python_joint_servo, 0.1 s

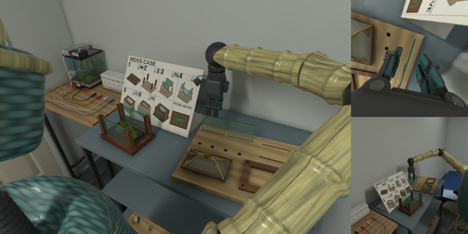R joints 127 38 61 100 -63 -81 -32, 744 -157 142, 0 0 -100, 100 -9 0, 44. Torso joints 459. Camera -18 -289 660, 75 30 -59, 34 -94 -5
arm.servo_j([2.213, 0.657, 1.057, 1.739, -1.093, -1.415, -0.564])
arm.gripper.move(0.044)
torso.move(0.459)

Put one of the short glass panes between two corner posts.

arm.servo_j([2.208, 0.657, 1.052, 1.744, -1.097, -1.405, -0.562])
arm.gripper.move(0.018)
